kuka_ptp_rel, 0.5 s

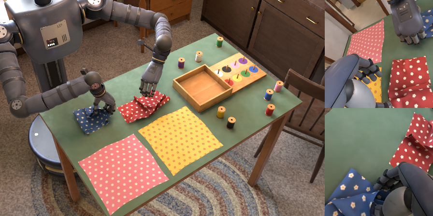R joints 65 14 -68 96 69 -93 -14, 456 15 33, 0 -40 -92, 3 92 -40, 24, tips 15 27 124, 21 66 125, 4 67 126, -13 67 121, -28 69 110. L joints 64 53 -50 98 94 -78 -27, 540 222 134, 0 0 -100, -42 91 0, 50, tips 15 -14 124, 21 -79 126, 4 -79 126, -13 -80 121, -27 -81 110. Torso joints 639. Base. Camera 1465 -447 1310, -51 42 -75, 59 80 4

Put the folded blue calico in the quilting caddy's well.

R: PTP_REL {A1 -1.13, A2 -0.13, A3 2.78, A4 0.90, A5 0.81, A6 3.48, A7 -0.35}
R: GRIP(24.0)
L: GRIP(49.3)
